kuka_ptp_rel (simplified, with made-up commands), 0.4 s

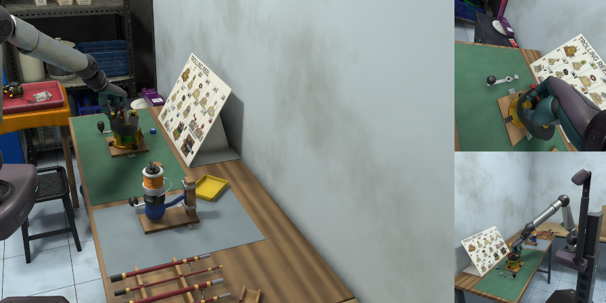R joints -45 17 14 106 -13 21 11, 325 439 125, 0 -1 -100, 54 84 0, 5, tips 13 32 124, 17 61 126, 7 45 63, -10 42 56, -22 41 51. Torso joints 575. Base. Camera 639 -1053 794, 5 88 -48, 100 -5 3

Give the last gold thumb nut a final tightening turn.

PTP_REL {A1 -3.18, A2 -0.21, A3 -2.92, A4 0.12, A5 -2.71, A6 0.26, A7 5.31}
GRIP(0.0)
SET_thumb({thumb_x 1.6, thumb_y 0.3, thumb_z 0.0})
